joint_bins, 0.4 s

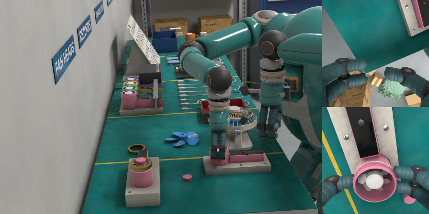R joints 102 20 -73 86 79 -89 26, 445 96 42, 3 1 -100, 50 87 3, 48, tips 0 -34 129, 12 31 128, -12 30 129. L joints 95 92 -61 127 -75 91 -81, 387 284 168, -1 1 -100, -76 -65 0, 24, tips 0 21 129, 12 -20 131, -12 -20 131. Torso joints 424. Base. Camera 1018 1204 661, -32 -88 -34, -93 36 -6

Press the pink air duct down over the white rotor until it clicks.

129 129 130 131 129 126 130 111 128 114 135 128 139 135 128 139 134 128 128 128 129 128 128 129 47 128 128 128 128 128 128 128 128 128 128 128 128 128
